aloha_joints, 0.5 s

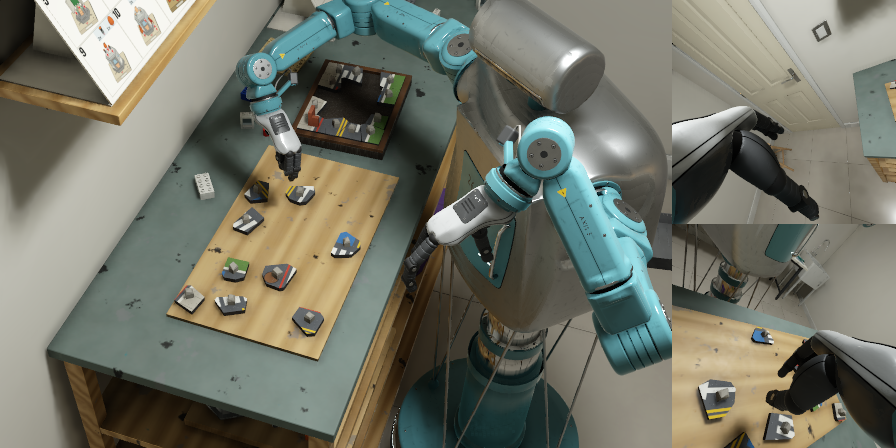R joints 69 77 -73 97 -60 75 94, 390 -360 129, 1 0 -100, -12 99 0, 13, tips 15 27 125, 16 66 125, 7 44 74. L joints 129 59 -61 105 95 -115 46, 388 310 532, 0 0 -100, -100 0 0, 96, tips 15 12 123, 21 -106 124, 4 -106 125. Torso joints 329. Base. Camera 865 1055 1509, -27 -64 -72, -93 37 2
[2.248, 1.032, -1.062, 1.829, 1.652, -2.010, 0.804, 1.00, 0.015, 0.012, 0.123, 0.021, -0.106, 0.124, 0.004, -0.106, 0.125, 1.204, 1.337, -1.277, 1.688, -1.050, 1.309, 1.649, 0.14, 0.015, 0.027, 0.125, 0.016, 0.066, 0.125, 0.007, 0.044, 0.074, 0.329, 0.000, 0.000, 0.000]

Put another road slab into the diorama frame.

[2.247, 1.032, -1.062, 1.828, 1.651, -2.010, 0.803, 1.00, 0.015, 0.012, 0.123, 0.021, -0.106, 0.124, 0.004, -0.106, 0.125, 1.219, 1.269, -1.273, 1.633, -1.064, 1.407, 1.553, 0.14, 0.015, 0.027, 0.125, 0.016, 0.067, 0.125, 0.007, 0.044, 0.074, 0.329, 0.000, 0.000, 0.000]
